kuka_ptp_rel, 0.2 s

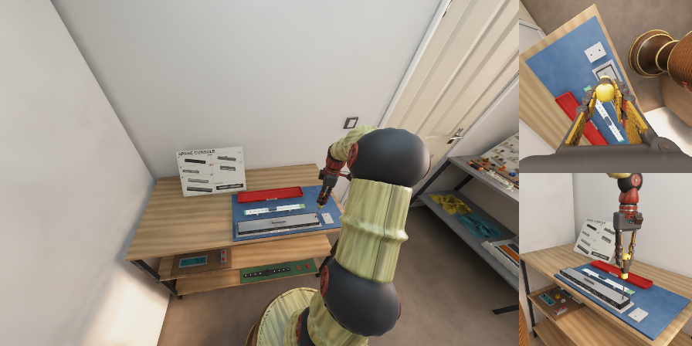R joints 40 11 21 95 0 53 -90, 456 -350 222, -1 0 -100, -77 64 1, 30. Torso joints 252. Camera 52 157 901, 69 -28 -67, -38 -93 0

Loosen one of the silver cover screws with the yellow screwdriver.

PTP_REL {A1 0.09, A2 -0.23, A3 0.16, A4 0.10, A5 0.01, A6 -0.15, A7 -22.39}
GRIP(0.5)
